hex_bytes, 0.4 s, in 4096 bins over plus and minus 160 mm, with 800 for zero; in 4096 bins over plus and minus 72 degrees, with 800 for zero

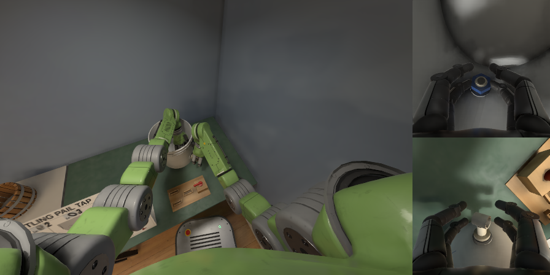R -34 745 373, -5 100 -4, -40 -6 -91, 50, tips 18 -33 147, 18 33 146, -18 33 147, -18 -34 146. L -125 752 412, 24 89 -40, 37 29 88, 27, tips 18 21 147, 18 -21 146, -18 -23 147, -18 23 147. Base. Camera 817, 0 82 58, 100 0 0

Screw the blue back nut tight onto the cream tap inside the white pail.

80582C812CB47FB7E19A68008008008008008008008008008008008007FD7F37FE800800800C96800800800800800800800800800800800800800800800
